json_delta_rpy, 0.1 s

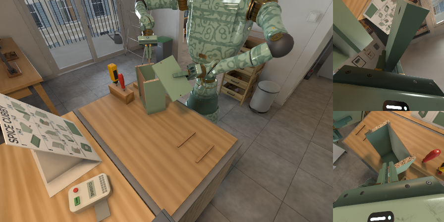R 436 -207 285, 50 49 -71, 69 -73 -1, 6. L 520 49 289, 83 -55 -2, 39 56 73, 16. Base. Camera 1082 458 704, -56 -46 -68, -63 77 -1

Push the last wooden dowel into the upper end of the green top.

{"right": {"position": {"x": 1.0, "y": 0.7, "z": -2.3}, "grip": 0.00}, "left": {"grip": 0.00}}
